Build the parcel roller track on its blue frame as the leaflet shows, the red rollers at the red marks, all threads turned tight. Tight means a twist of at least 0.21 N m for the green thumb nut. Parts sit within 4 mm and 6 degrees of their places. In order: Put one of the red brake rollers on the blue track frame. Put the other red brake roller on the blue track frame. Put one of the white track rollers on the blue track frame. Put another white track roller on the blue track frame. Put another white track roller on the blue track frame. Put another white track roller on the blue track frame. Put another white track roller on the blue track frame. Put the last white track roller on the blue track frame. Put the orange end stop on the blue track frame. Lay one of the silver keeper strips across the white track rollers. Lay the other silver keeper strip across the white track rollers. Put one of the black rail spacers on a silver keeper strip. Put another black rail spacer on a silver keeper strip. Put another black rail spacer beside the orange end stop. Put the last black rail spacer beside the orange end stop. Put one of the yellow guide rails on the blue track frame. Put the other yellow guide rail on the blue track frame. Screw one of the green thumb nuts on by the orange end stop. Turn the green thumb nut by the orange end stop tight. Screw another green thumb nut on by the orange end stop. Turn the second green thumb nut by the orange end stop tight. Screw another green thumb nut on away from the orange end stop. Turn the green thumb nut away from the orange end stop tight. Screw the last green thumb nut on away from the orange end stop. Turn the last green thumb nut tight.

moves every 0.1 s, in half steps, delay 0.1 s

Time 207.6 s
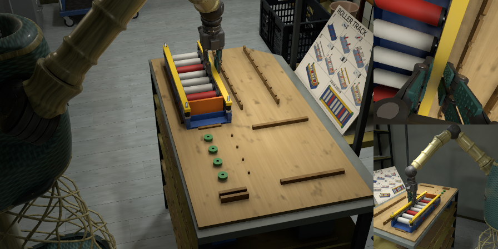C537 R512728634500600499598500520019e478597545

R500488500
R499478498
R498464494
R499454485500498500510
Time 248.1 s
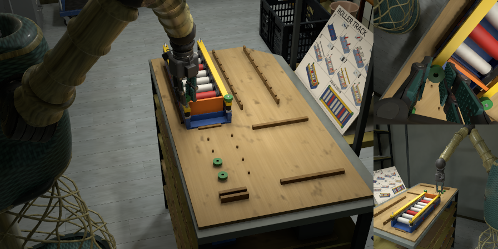C537 R489718573500600500584500554024e472586480

R498510501
R498510501
R500510500
R500510500
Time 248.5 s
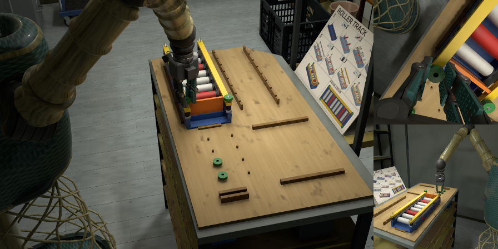C537 R489721573500600500584500554024e473586481

R500510500
R498508501
R498504501
R498504501
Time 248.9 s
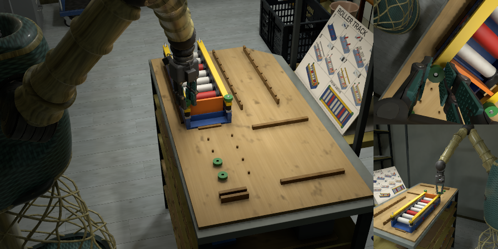C537 R489722573500600500584500554024e474586483

R498504501
R500500500
hold
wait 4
R498500501500506500500
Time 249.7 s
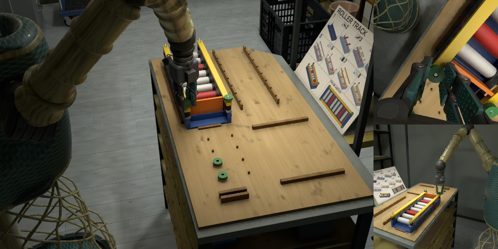C537 R489723573501600500584500554024e474586483

R498500501500532500500
R498500501500564500500
R499500503500588500500
R499500503500600500500e449454563
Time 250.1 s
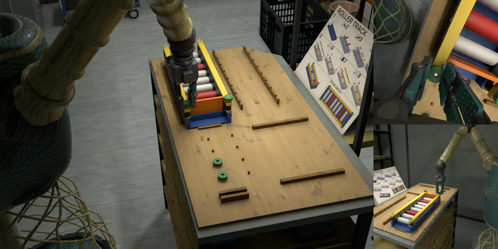C537 R489723573501600500597499524024e470582487

R499500503500606500500
R499500503500606500500
R498500501500604500500
R501500502500606500500
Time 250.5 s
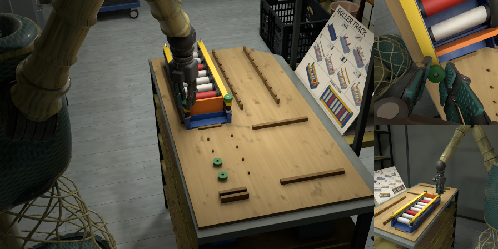C537 R489723573501600499580499440024e455570506

R500500500500606500500e445474573
R501500502502606499500
R501500502502606499500
R500502500502604499500
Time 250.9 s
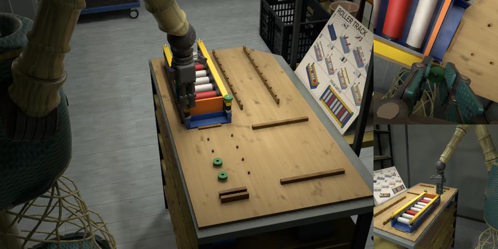C537 R489722573500600499513499401024e443566522

R500502500502604499500
R500502500502604499500
R500502500502606499500e451500568
R500502500502604499500
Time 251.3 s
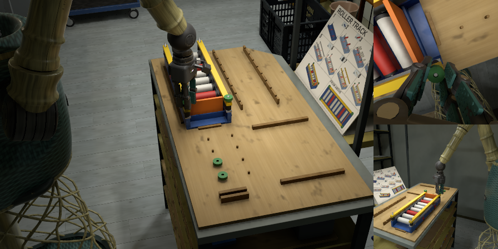C537 R489722573500600499438500421024e432565537

R500502500502590499500
R500502500499570498510
R500502500499540498500
hold
